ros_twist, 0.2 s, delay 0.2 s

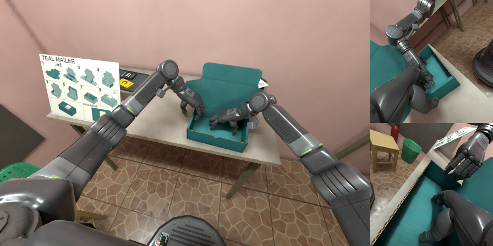R 543 -46 816, 1 -1 -100, 13 99 -1, 90, tips 15 -5 124, 21 99 125, 5 101 124, -12 99 121, -28 99 105. L 539 107 884, 1 0 -100, 10 99 0, 31, tips 15 -25 123, 22 -72 125, 4 -71 125, -12 -70 122, -27 -72 109. Base. Head 14 46. Camera 97 20 1356, 63 17 -76, 24 -97 -1

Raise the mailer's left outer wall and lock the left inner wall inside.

right_twist: {linear: {x: -0.001, y: 0.004, z: 0.001}, angular: {x: 0.00, y: 0.00, z: 0.00}}
right_gripper: {position: 0.087}
right_thumb: {thumb_x: 0.000, thumb_y: 0.000, thumb_z: 0.000}
right_index: {index_x: 0.000, index_y: 0.000, index_z: 0.000}
right_middle: {middle_x: 0.000, middle_y: -0.009, middle_z: 0.007}
right_ring: {ring_x: 0.000, ring_y: 0.000, ring_z: 0.000}
right_little: {little_x: 0.000, little_y: 0.000, little_z: 0.000}
left_twist: {linear: {x: -0.002, y: 0.031, z: -0.072}, angular: {x: 0.01, y: -0.01, z: 0.01}}
left_gripper: {position: 0.047}
left_thumb: {thumb_x: 0.000, thumb_y: 0.000, thumb_z: 0.000}
left_index: {index_x: 0.000, index_y: 0.000, index_z: 0.000}
left_middle: {middle_x: 0.000, middle_y: 0.007, middle_z: -0.001}
left_ring: {ring_x: 0.000, ring_y: 0.000, ring_z: 0.000}
left_little: {little_x: 0.000, little_y: 0.000, little_z: 0.000}
cmd_vel: {linear: {x: 0.000, y: 0.000}, angular: {z: 0.00}}
head: {pan: 0.00, tilt: 0.00}
